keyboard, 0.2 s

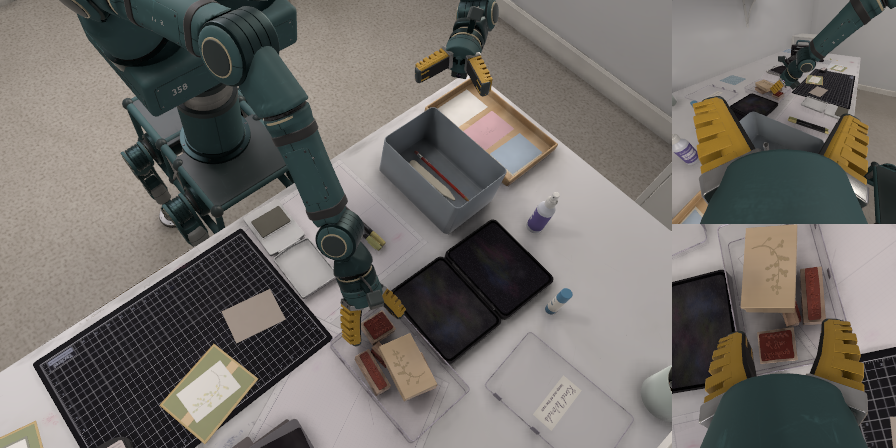R 112 982 349, 36 76 -54, -83 0 -55, 68. L 250 792 761, -36 7 -93, -92 15 37, 87. Camera 1037, 4 87 49, 100 -4 0

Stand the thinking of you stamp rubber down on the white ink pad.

R> f11 s4 x1
